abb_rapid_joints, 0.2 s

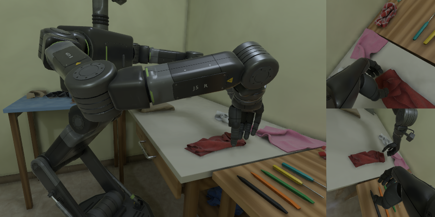R joints 73 31 -56 64 96 -83 -58, 574 -160 938, 0 0 -100, 8 100 0, 37, tips 15 21 124, 21 73 125, 4 73 125, -12 73 122, -28 75 109. L joints 88 25 -95 77 64 -78 83, 588 127 879, -21 -11 -97, -87 -43 23, 46, tips 15 -17 124, 21 -77 125, 4 -77 125, -12 -78 121, -28 -80 109. Torso joints 281. Base. Camera 553 -667 1139, -34 90 -26, 93 36 4
T_ROB_R: MoveAbsJ [73.4,30.7,-55.8,64.3,95.6,-83.4,-58.2], vmax, fine, tool0;
T_ROB_R: g_MoveTo 37.0;
T_ROB_R: Set_thumb [15.3,20.8,124.1];
T_ROB_R: Set_index [21.0,72.9,124.9];
T_ROB_R: Set_middle [4.0,72.6,124.8];
T_ROB_R: Set_ring [-12.3,72.8,121.6];
T_ROB_R: Set_little [-27.5,75.1,109.0];
T_ROB_L: MoveAbsJ [88.4,24.7,-95.0,76.7,64.2,-78.4,82.7], vmax, fine, tool0;
T_ROB_L: g_MoveTo 45.7;
T_ROB_L: Set_thumb [14.9,-16.6,124.5];
T_ROB_L: Set_index [21.1,-77.2,125.5];
T_ROB_L: Set_middle [4.3,-77.3,124.9];
T_ROB_L: Set_ring [-12.0,-77.7,121.2];
T_ROB_L: Set_little [-27.5,-79.6,109.2];
Set_torso [281.2];
Set_base [0.0,0.0,0.0];

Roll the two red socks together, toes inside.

T_ROB_R: g_MoveTo 37.1;
T_ROB_R: Set_thumb [15.3,20.9,124.1];
T_ROB_R: Set_index [21.0,73.0,124.9];
T_ROB_R: Set_middle [4.4,71.8,124.6];
T_ROB_R: Set_ring [-12.0,72.3,121.2];
T_ROB_R: Set_little [-27.3,75.5,109.4];
T_ROB_L: MoveAbsJ [88.3,24.4,-94.7,74.8,64.7,-77.8,80.6], vmax, fine, tool0;
T_ROB_L: g_MoveTo 45.6;
T_ROB_L: Set_thumb [15.0,-16.2,124.5];
T_ROB_L: Set_middle [4.2,-78.0,124.8];
T_ROB_L: Set_ring [-12.0,-77.5,121.2];
T_ROB_L: Set_little [-27.4,-79.9,109.3];
